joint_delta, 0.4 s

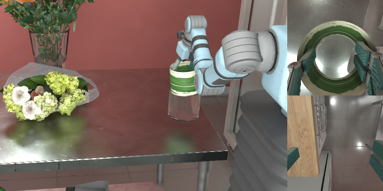R joints 68 21 46 9 -115 -16, 521 -387 226, 0 0 -100, 0 100 0, 120. L joints 46 -1 81 -2 -104 -163, 568 206 181, 39 1 -92, 27 -96 10, 71. Torso joints 489. Camera -1038 674 869, 89 -18 -43, -17 -98 5

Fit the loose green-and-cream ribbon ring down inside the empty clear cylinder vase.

R500500501500500500501 L481448522388516465505
